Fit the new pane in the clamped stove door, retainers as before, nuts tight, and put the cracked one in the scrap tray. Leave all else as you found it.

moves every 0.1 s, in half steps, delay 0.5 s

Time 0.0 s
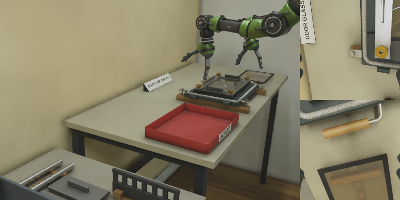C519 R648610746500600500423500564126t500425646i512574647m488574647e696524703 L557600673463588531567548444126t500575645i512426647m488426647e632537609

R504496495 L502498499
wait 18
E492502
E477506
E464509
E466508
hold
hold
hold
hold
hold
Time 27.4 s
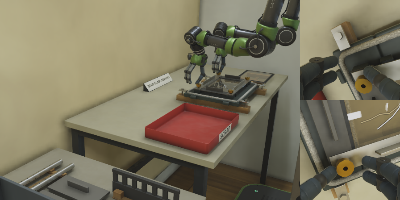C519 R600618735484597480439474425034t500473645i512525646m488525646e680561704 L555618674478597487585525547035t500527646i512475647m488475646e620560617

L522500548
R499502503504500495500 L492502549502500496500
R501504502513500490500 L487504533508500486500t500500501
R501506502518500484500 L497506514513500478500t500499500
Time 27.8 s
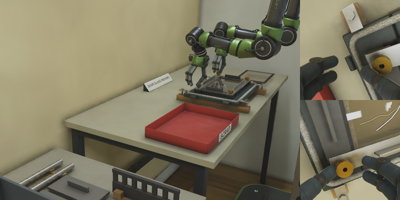C519 R600618734484597480439475425035t500473646i512525646m488525646e681561704 L560618663478597488585525547033t500525645i512475647m488475646e627561611

R504508500522500482500 L504508502515500475500
R504508500522500482500t500506500i500496500m500496500 L506508499515500475500t500494500i500505500m500508500
R507508500520500483500 L506508499513500476500m500510500
R504506502516500488500i500496500m500496500 L504506500510500482500t500495500i500505500m500504500
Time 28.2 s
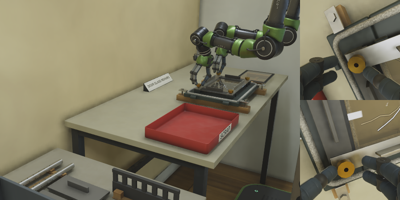C519 R600618734485597482438476425033t500474646i512525646m488525646e680561704 L562618670479597488585524547035t500527645i512475647m488475646e626561612

R503502501509500492500t500505500i500496500m500496500 L503502501t500494500i500505500m500505500
R503502501505498497500t500504500i500496500m500496500 L503500501502498496500i500505500
Ri500496500m500496500 Lt500496498i500503499m500503499
R502500499500472500500i500500501m500501500 L502500499500472500500t500484492i500511495m500513495
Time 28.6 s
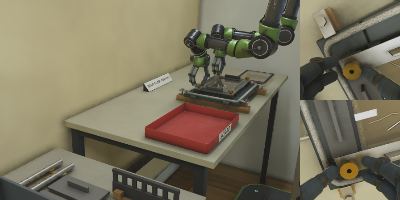C519 R601620735496600494437493423029t500477646i512523646m488523646e677561704 L563619671494600496587507548030t500524646i512477647m488478646e622561615

R502498499498430501500t500512495i500493497m500493497 L502500499500430500500t500474485i500519491m500521490
R502498499498392501500t500521490i500485494m500485494 L500500500500392500500t500474486m500522490
R500498500500372500500t500524487i500482492m500482493 L500498500501372502500t500472485i500521491m500525489
R499498498501364502500t500522489 L499496498501364502500t500472485i500522490m500526488
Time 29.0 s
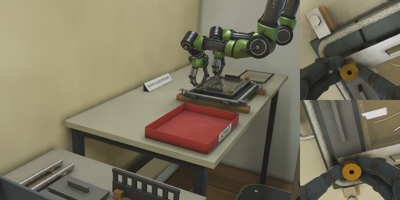C519 R601620736500600500437500422019t500482646i512519646m488519646e675560704 L563620672500600500587500549019t500519646i512483647m488483647e620560615

R500498496501364502500t500523488i500481492m500482493 L499496498501362502500t500472484m500527487
R500496496501366502500t500525487i500479491m500480492 L499496498501366502500
R502494496501370502500 L499494498502370503500
R501492497502388503500 L499492498502390503500
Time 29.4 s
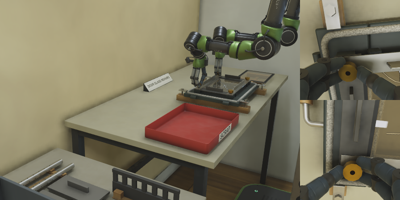C519 R601621736500600499485499401014t500486644i512517646m488517645e683561702 L563620672500600499550501586013t500515643i512485645m488484646e627561610

R502494499502430503500 L500492500502430503500
R502496499500468504500
Rt500524488i500480492m500481492 L500498500501490502500t500476488i500520491m500524489
Lt500481492i500515494m500519492
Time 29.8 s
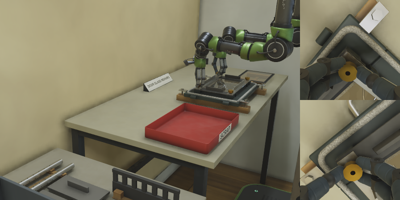C519 R601620736502600499562498421013t500486644i512516646m488516645e694562700 L563620672501600499471502596013t500515643i512486645m488484646e637562604

R502498499500500500500
Rt500523489 L500498500t500478490i500518492m500522490
Lt500474487i500520491m500524488
R500496500 L500496500t500472484i500523489m500527486
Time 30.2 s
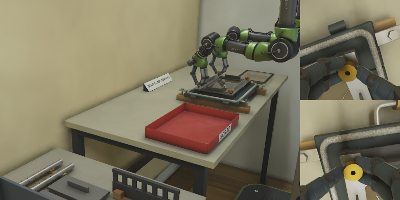C519 R600620735500600500583500444013t500486644i512517646m488516645e697561699 L563619672500600500444500583013t500515643i512485645m488484646e639561602

R501490502t500522490i500481492m500482493 L498490501500502500500t500472485
R497480511500506500500t500521490 L487482498500504500500t500473485i500522489
R486470532500516500500 L466470497500508500500t500474486i500521490m500526487
R474470558500530500500m500483493 L437470496500512500500t500480490i500517492m500521490
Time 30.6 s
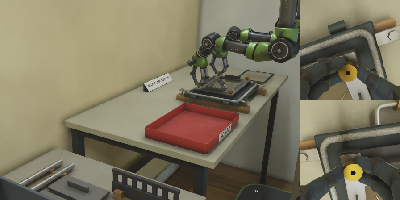C519 R601620735500600500583500444013t500486644i512517646m488516645e697561699 L563619672500600500443500582013t500515643i512485645m488484646e639561602

R460480585500544500500i500482492 L405480494500518500500t500482493i500515494m500519492
R451498604500554500500 L384498493500522500500
R447514614500558500500 L374516492500524500500t500481492m500520491
R451534609500556500500 L379534493500522500500
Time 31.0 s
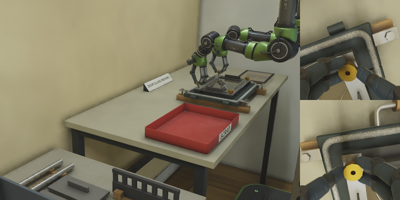C519 R600617737500600500581500441013t500486644i512517646m488516646e696562699 L560617672500600500445500583013t500515643i512486645m488484646e637562603

R458556598502550499500 L394556494501520502500t500479490i500516493m500521490
R466576579502540499500t500520490 L413576494501516502500t500477488i500518492m500522489
R477588558503530501500 L438588493501512502500t500474487i500520491m500524488
R485588537503520501500 L459586494501508502500t500475487
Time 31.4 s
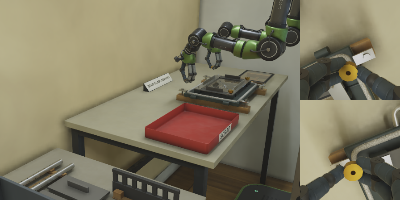C519 R592616754500600499560500420013t500486644i512517646m488516646e681561705 L542616671500600500455500589014t500516644i512486645m488485646e624561612

R494576518 L482574497t500475487m500525488
R499554505t500513495i500488496m500489496 L495554499t500484493i500513495m500516494
R502532499t500502499i500498499m500498499 L502530499t500497499i500502499m500503499
R503514498t500499500i500501500m500501500 L502512499t500501500i500499500m500499500
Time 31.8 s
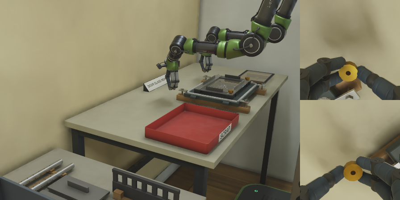C519 R585626768501600499539499408013t500486644i512517646m488516646e669559712 L526626670501600500464500593013t500516644i512486645m488485646e612559617

Rt500498500i500502500m500502500 Lt500502500i500497500m500498500
Rt500497500i500503500m500503500 L503500501t500503500i500497500m500497500
Rt500493500i500506500m500506500 Lt500506500i500493500m500493500
Rt500490500i500509500m500510500 Lt500509501i500491501m500491500
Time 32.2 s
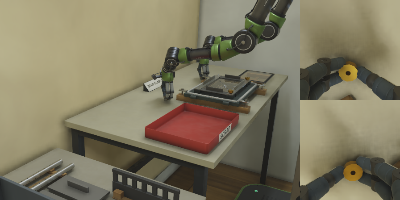C519 R583639772501600500533500406014t500486644i512517646m488517646e662556716 L522639670500600500467500594014t500516644i512486645m488484646e603556619

Rt500492501i500506501m500507501 Lt500507501m500493500
Rt500495501m500503501
Ri500501500
Rt500499500 L503498498
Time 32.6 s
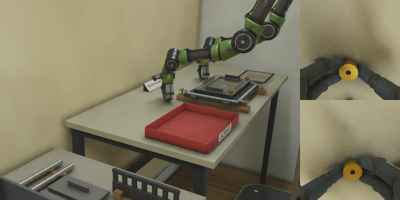C519 R584640772500600500533500406022t500481645i512521646m488520646e662556716 L522640670500600500467500594022t500520644i512481645m488480646e603556620

R503496498t500499500 L505496497
Lt500501500
hold
L502498499
hold
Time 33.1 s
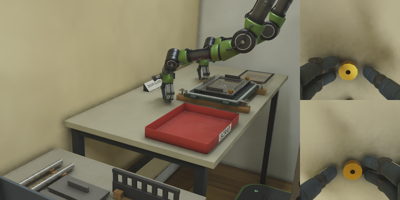C519 R584640772500600500533500406036t500473645i512527647m488527647e662556716 L522640670500600500467500594036t500527645i512474646m488474646e603556620

hold
R502486499 L502486499
R502470499 L502470499500502500500
R509444492498502501500 L512444497500506500500
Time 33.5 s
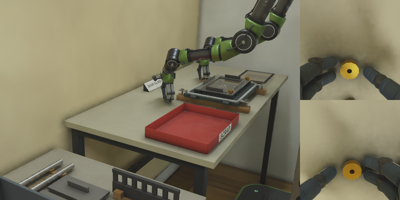C519 R584640772500600500533500406037t500473645i512527646m488526647e662556716 L522640670500600500467500594037t500528645i512474646m488473646e603556620

R516422484498506501500t500499500m500501500 L524422493500510500500t500501500i500498500m500499500
R533408466500510500500 L546408487498520501500
R546406449500514500500 L566406481500530500500
R560416433500518500500 L587416478499540498500
R569430425500522500500 L598428473499546498500
R576448417499526498500 L611448471499552498500
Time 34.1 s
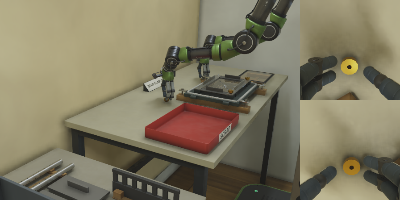C519 R584635772500600500533500406037t500473645i512527646m488526647e664557715 L523635670500600500468500595037t500528645i512474646m488473646e605557619

R582466411499528498500 L619466468500556500500
R586478406499528498500 L625480467499560498500
R589486404499528498500 L628486467499562498500
R589488404499528498500 L628486467499562498500
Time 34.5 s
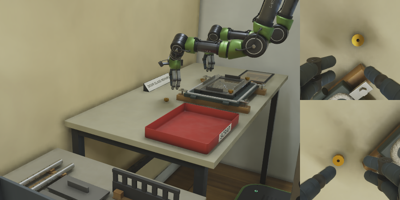C519 R591620764499600500525500403038t500472645i512527646m488527647e674560709 L532620667499600500483500599039t500528645i512472646m488473646e615560614

R589488404499528498500 L628488467501560497500
R588488402499530498500 L628488467501560497500
R588488402500530500500 L626488466501560497500
R586488406500528500500 L623488468499560498500
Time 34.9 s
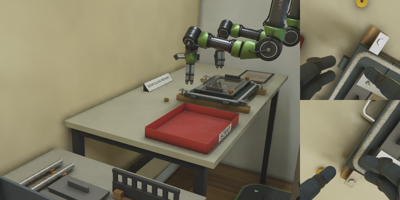C519 R604612749500600500510500400038t500472645i512527646m488527647e688562702 L552612662499600500516500599039t500529645i512472646m488473646e629562608

R581488414499526498500 L617488469499556498500
R567492429499522498500 L595490475499546498500
R548494448497516499500 L569494482499532498500
R528498469 L538496489500518500500
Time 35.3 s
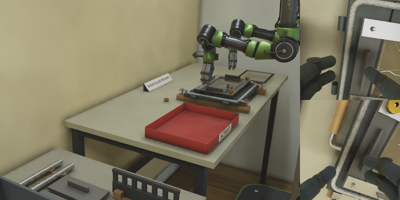C519 R620610732500600500493500400038t500472645i512527646m488527647e703561699 L574610656499600500550500586039t500529645i512472646m488473646e643561602

L517500494
R504500495499502498500
L502500499501502497500
hold
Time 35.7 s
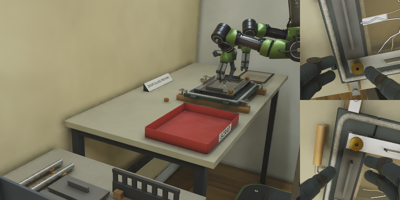C519 R634608717500600501477501403038t500472645i512527646m488527647e716558702 L595608651499600500576501564039t500529645i512472646m488473646e654558593

hold
hold
hold
R500500500 L500500500
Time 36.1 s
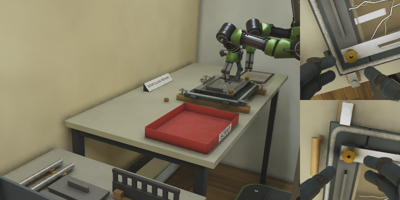C519 R637607713500600500473500404038t500472645i512527646m488527647e718557704 L600607649499600500581501558039t500529645i512472646m488473646e657557591

R499502498 L498502501
hold
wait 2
R501512502500508500500m500499500 L503512501500506500500t500499500i500501500m500501500
R502526503500516500500t500501500 L504526500500514500500t500496500i500503500m500503500
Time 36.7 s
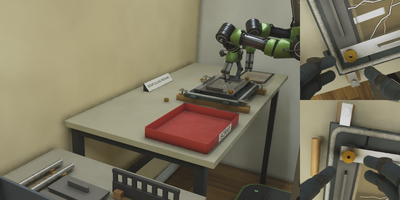C519 R637607713500600500472500404038t500472645i512527646m488527647e718558704 L600607649500600500582500558039t500529645i512472646m488473646e656558591

R503544505500526500500 L505544501500524500500t500500501i500500501m500500501
R503556505500530500500 L505556501500530500500t500493498i500505499m500505499
R502554503500526500500 L504554502500526500500t500501500i500499500m500499500
R503544501500518500500t500504500i500496500m500495500 L501544502500518500500t500496500i500504500m500504500
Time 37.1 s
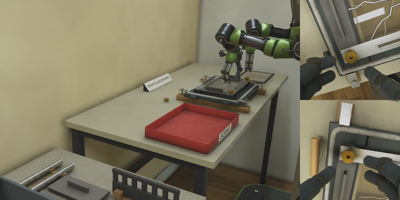C519 R637608713500600500472500404038t500472645i512527646m488527647e718558704 L599608649500600500582500557039t500528645i512472646m488473646e656558591

R502528499t500511500i500488500m500489500 L500528500t500492501i500510500m500509500
R502514499t500508498i500494499m500493498 L502516499t500493498i500506499m500506499
R502506499t500502500i500498500m500497500 Lt500499500i500502500m500502500
Rt500501500i500498500m500499500 Lt500498500i500501500m500501500
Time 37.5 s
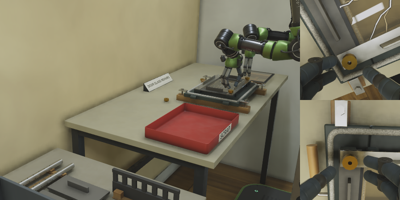C519 R637616714500600500458500409037t500472645i512527646m488526647e716558703 L600616650500600500589500545033t500525645i512475646m488475646e655558591

Rt500514495i500489497m500489497 Lt500486495i500511497m500511497
Rt500527487i500478492m500478491 Lt500474488i500520492m500520492
Rt500533481i500474488m500473488 Lt500469482i500525489m500525489
R499498498500492500500m500475488 L499498498501492502500t500469482i500523489m500525488
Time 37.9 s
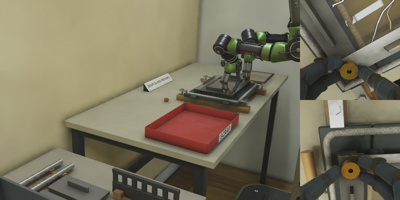C519 R638621714500600500453500412021t500480645i512519646m488518646e715558702 L600621650500600500592500540021t500519645i512481646m488481646e653558592

R499498498500454500500i500475488 L499498498501454502500i500523489
R499498498501410502500 L497498499500410500500
R499496498501378502500t500530483m500477489 L497498499500378500500
R499496498501366502500 L497498499500364500500
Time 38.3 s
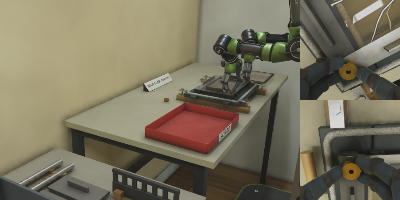C519 R638621714500600500453500412015t500483644i512516646m488515646e715558702 L600621650500600500592500540015t500516644i512485645m488483646e653558592

R499498498501362502500 L497498499501360502500
R501496497500370500500t500523489i500481492m500482492 L498496497499368503500t500477488i500517493m500518492
R502494496491408494500t500508497i500493498m500494498 L500494496489408502500t500492497i500506498m500507498
R502490496482452485500t500499500i500501500m500501500 L499490494478452502500t500501500i500499500m500499500
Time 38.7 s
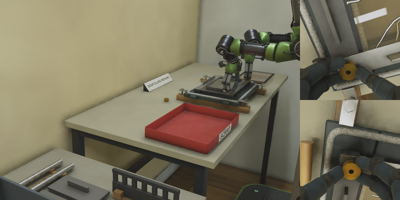C519 R637621714500600499484499401014t500484643i512516645m488514645e719557703 L600621650500600500574500567013t500515643i512485645m488484645e657557590

R504486495472484477500t500498500i500502500m500502500 L499486491465484500500t500502500i500498500m500498500
R503484489470498474500t500498500i500504500m500504500 L496484489460496499500t500502500i500496500m500496500
R492488463477506481500t500499499i500505500m500505500 L471490475471504499500t500501499i500495500m500495500
R486494438488510491500t500497500i500506501m500508501 L453494461483510499500t500502500i500493501m500494501
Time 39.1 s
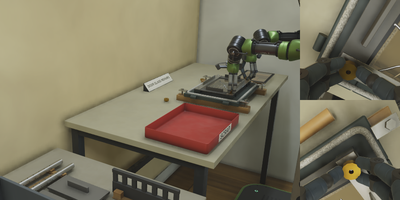C519 R637621714503600498564497423015t500483644i512516646m488514645e732552701 L600621650501600497498503600014t500516643i512485645m488484645e665552580

R508498437495514496500t500498500i500505501m500507501 L469498444495514499500t500501500i500494501m500495501
R540500457499516498500t500497501i500504501 L505498443497516499500t500502501i500495501m500496501
R564498501500518500500t500499501 L553498464500516500500t500501501
R566498540500518500500m500502500 L580498494499516503500m500498500
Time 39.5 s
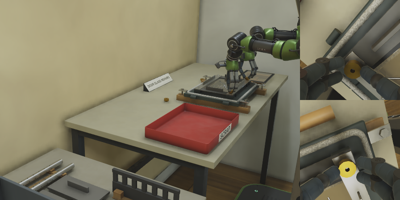C519 R638619712515598484567478429024t500477645i512518646m488517646e727554696 L599619649502598479491521597024t500523645i512483645m488482645e659554579

R540502570502518499500 L573500533500516500500t500502500
R498502574500518500500t500495501 L543502560500518500500t500505501m500499500
R463502539500516500500t500496501 L491500555499518498500
R443500495499516498500t500499500 L449500528499516498500
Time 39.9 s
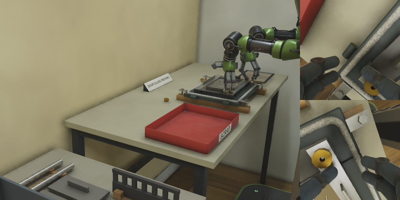C519 R640619703516597480561474425033t500474645i512524647m488524646e726554701 L595619640501597474499526597032t500525645i512477646m488477646e661555584

R438500456500516500500 L422500503499516498500
R445500440500516500500 L419498486502516499500
R482500439500516500500 L448500464501516502500t500496499
R524498451500516500500t500504500 L491500447501516502500
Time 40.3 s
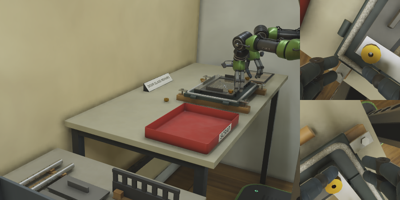C519 R644618714513597478551474418034t500474645i512524647m488525646e729553692 L605619646497597474511526596033t500526645i512476646m488475646e657553575

R562498486500516500500 L543498451500516500500t500499500
R574498523500516500500 L577498472500516500500
R556500558499518498500t500498500 L581500514499516498500
R520502572500518500500 L559502548498518501500t500505501
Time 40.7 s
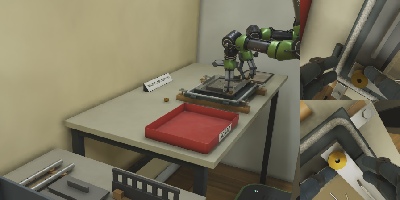C519 R635619706512597477543474414035t500473645i512524647m488525646e722556700 L592619646495597475520526595035t500527646i512476646m488475646e657556586

R474502546500518500500t500495501 L504500554498518501500
R443500506500516500500t500499500 L457500537500516500500t500501500
R428500473502516499500 L425500519501516497500
R429500456500516500500 L418498507502516499500
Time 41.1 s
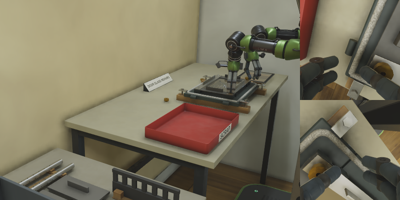C519 R643618705510597476536474410029t500479645i512524647m488525646e729553700 L600618639493597476528525593030t500522645i512476646m488475646e663553581

R464500445500516500500 L438500479500516500500t500496499
R509498445500516500500t500505499 L477500451500516500500t500495499
R558498472500516500500t500502500 L530500442500516500500t500498500
R580498505500516500500 L569498456501516502500
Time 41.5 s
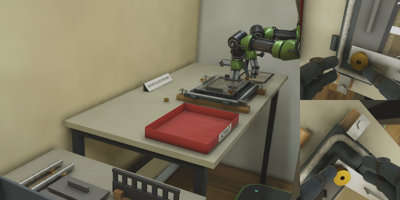C519 R640619712507597475526474407036t500471646i512524647m488525646e726554695 L601619647490597476537526589036t500528646i512476646m488475646e657555579

R570500542499516498500t500499500 L583498494498516501500
R537502566500516500500t500494501 L569500533498516501500t500505501
R486500550498516501500 L518500550498518501500
R446500519500516500500t500498501 L467500546499516498500t500501500
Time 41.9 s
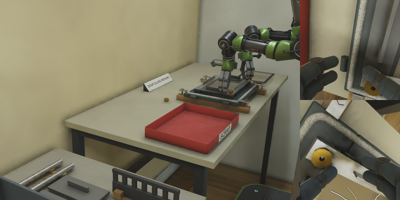C519 R634619703505597475516475405034t500474645i512524647m488525646e720557701 L591619643488597478546525585034t500526645i512476646m488475646e656557587

R421500489500516500500 L431500537501516497500
R421500473502518499500t500501500 L420500527501516497500
R451500457500516500500t500505499 L434500495500516500500
R496500447499516498500t500506499 L466500460500516500500t500495499
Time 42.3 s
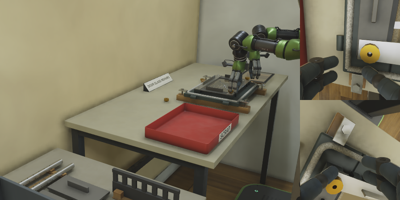C519 R644618711501597474506474404034t500474645i512524647m488525646e728554695 L603618644484596479555526579034t500526645i512476646m488475646e658554578

R548498459500516500500t500502500 L517498439501516502500t500498500
R581496484500516500500 L557498440501516502500
R580498524500516500500t500499500 L580498473498516501500t500501500
R555502556499518498500t500495501 L577500515498518501500t500505501
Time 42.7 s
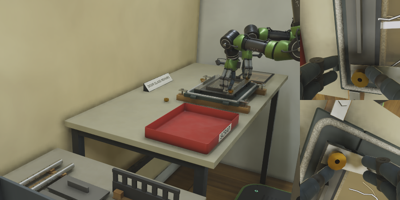C519 R632618709499597475497475403037t500471646i512524647m488525646e720557698 L593618650484597480562526574036t500528646i512476646m488475646e654557586

R499502552498518501500 L530498545498518501500
R453500531500516500500t500499500 L480500552500516500500t500501500
R421500508500516500500 L440502552501516497500
R415500495502516499500 L426502544501516497500
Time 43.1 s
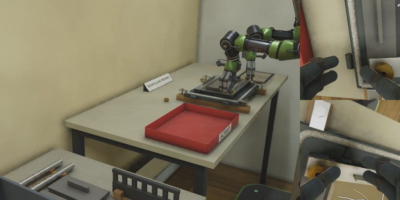C519 R639618703497597475488475404029t500478645i512524647m488525646e723556702 L595618640482597483569525568030t500522645i512476646m488475646e659556586

R439500469500516500500 L435500511500516500500
R481500449500516500500t500506499 L456500470500516500500t500495499
R537498449500516500500t500502500 L501498436500516500500t500498500
R575496466500516500500 L541498429501516502500
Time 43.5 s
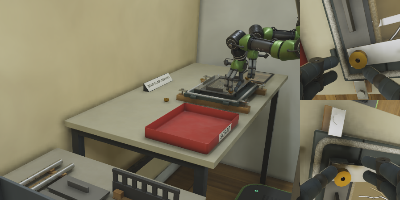C519 R639618711494597475478474406036t500472646i512524647m488525646e725555696 L600618647479596484575526560035t500527645i512476646m488475646e656555581

R583498506500516500500 L572498457498516501500
R565502542500516500500t500496501 L580500496498516501500t500504501
R514502555498516501500 L543500537498518501500
R470500546498516501500 L503500555500516500500
